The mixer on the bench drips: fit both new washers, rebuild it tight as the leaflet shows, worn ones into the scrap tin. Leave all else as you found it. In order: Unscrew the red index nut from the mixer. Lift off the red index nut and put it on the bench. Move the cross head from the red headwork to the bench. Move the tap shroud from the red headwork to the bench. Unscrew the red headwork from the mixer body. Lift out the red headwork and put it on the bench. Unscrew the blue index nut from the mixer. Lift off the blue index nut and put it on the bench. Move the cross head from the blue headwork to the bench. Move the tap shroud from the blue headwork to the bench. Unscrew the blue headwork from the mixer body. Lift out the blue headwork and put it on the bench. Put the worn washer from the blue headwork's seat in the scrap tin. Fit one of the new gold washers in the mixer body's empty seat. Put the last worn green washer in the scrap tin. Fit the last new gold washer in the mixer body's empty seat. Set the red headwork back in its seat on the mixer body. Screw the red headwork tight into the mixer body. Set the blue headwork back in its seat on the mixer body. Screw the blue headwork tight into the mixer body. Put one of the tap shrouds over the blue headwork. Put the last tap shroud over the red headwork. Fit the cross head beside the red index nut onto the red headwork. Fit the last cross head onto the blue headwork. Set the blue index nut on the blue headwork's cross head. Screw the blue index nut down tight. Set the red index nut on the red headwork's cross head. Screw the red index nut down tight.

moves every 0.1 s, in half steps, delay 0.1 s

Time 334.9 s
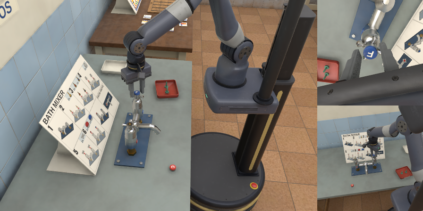C541 R478686478500600500431500427036e541581509

R502498501500388500500
R502498501500400500500
R502498501500420500500
R501498503499444502464
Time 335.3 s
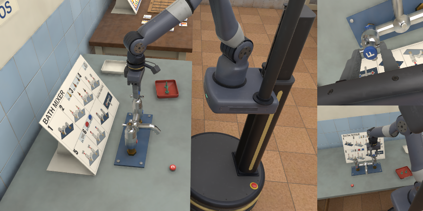C541 R478685477500600500498500400036e541581509

R501500503499472502500
R501498503500492500500
hold
R501498503500506500500
